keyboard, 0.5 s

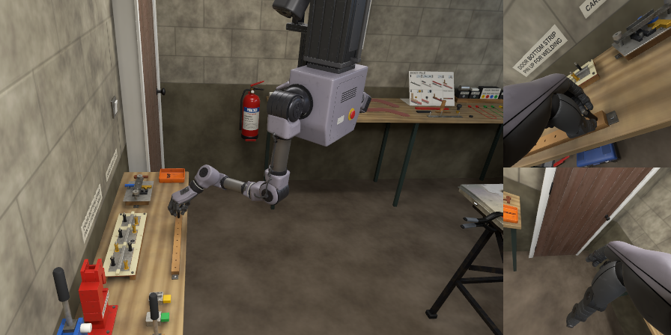R 196 676 2037, 0 100 0, -78 0 62, 96, tips 15 -12 123, 26 105 124, 5 106 125, -16 106 122, -40 102 103. L -265 995 1443, -12 99 -4, 95 12 29, 17, tips 15 -30 124, 22 -63 125, 5 -62 125, -11 -40 66, -27 -38 59. Base. Camera 1892, 3 46 89, 100 -5 0

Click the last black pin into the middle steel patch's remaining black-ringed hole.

L> x15 thumb 0 -6 0 index -1 8 0 middle 0 8 0
